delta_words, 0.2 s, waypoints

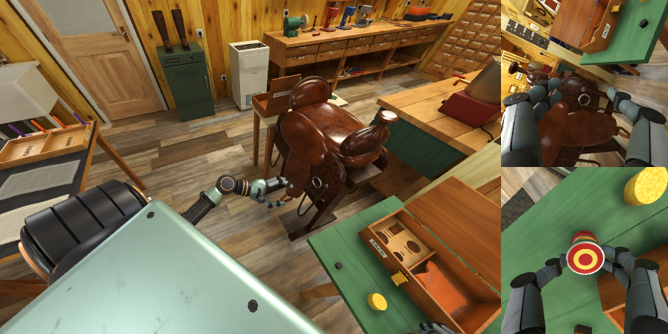R 514 685 -92, 0 100 2, 11 -2 99, 46, tips 0 -32 145, 12 32 146, -12 31 147. L 135 569 339, 96 29 2, -25 85 -46, 67, tips 0 43 145, 12 -42 147, -12 -41 147. Base. Camera 756, 0 77 64, 100 0 0

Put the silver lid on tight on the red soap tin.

R left 5 down 18 tipaway 0 close 15t500513497i500489498m500492499 L right 0 open 1t500500500i500500500m500500500 B500500500
